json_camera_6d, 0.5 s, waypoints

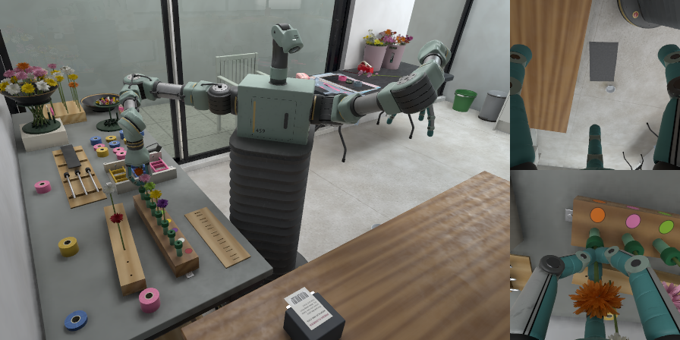R -440 44 1308, -4 86 51, 23 50 -83, 0, tips 0 -5 146, 6 3 146, -10 6 146. L 569 -167 1213, -4 86 51, -98 -14 15, 142, tips 0 82 147, 71 -41 147, -71 -41 147. Base. Camera 858, 4 -86 -51
{"right": {"position": [-0.440, 0.044, 1.308], "rotation": [0.972, -0.090, 0.218, 0.233, 0.504, -0.832], "gripper": 0.000, "thumb": [0.000, -0.005, 0.146], "index": [0.006, 0.003, 0.146], "middle": [-0.010, 0.006, 0.146]}, "left": {"position": [0.569, -0.167, 1.213], "rotation": [-0.202, 0.495, -0.845, -0.979, -0.138, 0.152], "gripper": 0.142, "thumb": [0.000, 0.082, 0.147], "index": [0.071, -0.041, 0.147], "middle": [-0.071, -0.041, 0.147]}, "base": [0.000, 0.000, 0.000]}

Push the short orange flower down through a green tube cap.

{"right": {"position": [-0.441, 0.045, 1.308], "rotation": [0.972, -0.090, 0.216, 0.232, 0.505, -0.832], "gripper": 0.031, "thumb": [0.000, -0.026, 0.146], "index": [0.022, 0.013, 0.146], "middle": [-0.026, 0.015, 0.146]}, "left": {"position": [0.569, -0.168, 1.213], "rotation": [-0.202, 0.495, -0.845, -0.979, -0.138, 0.152], "gripper": 0.142, "thumb": [0.000, 0.082, 0.147], "index": [0.071, -0.041, 0.147], "middle": [-0.071, -0.041, 0.147]}, "base": [0.000, 0.000, 0.000]}
